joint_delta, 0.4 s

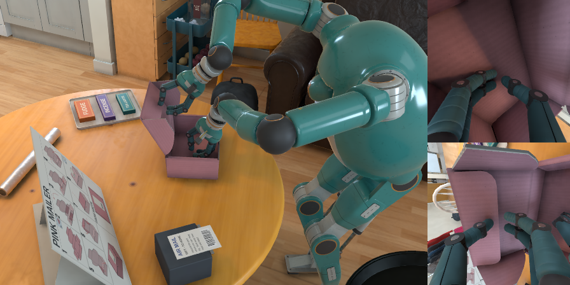R joints 125 40 -95 96 -121 75 99, 630 -18 172, 67 -9 -73, -73 9 -68, 17, tips 0 -18 145, 12 17 146, -12 17 146. L joints 103 49 -89 105 -119 55 52, 541 17 22, 36 -27 -90, 71 -55 45, 7, tips 0 13 145, 12 -11 147, -12 -11 147. Torso joints 402. Base. Camera 640 1226 970, -10 -79 -60, -99 10 4

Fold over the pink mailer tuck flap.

R495494496460531477463498t500501501i500499501m500499501 L487492492487494493498520t500500500i500482504m500478505 B500500500
